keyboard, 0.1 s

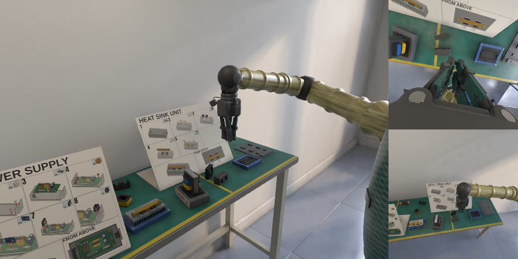R 129 378 989, 1 100 -1, 80 0 60, 8. Base. Camera 566, -1 33 94, 100 2 0

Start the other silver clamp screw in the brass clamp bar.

> a19 r2 s17 q5 x7
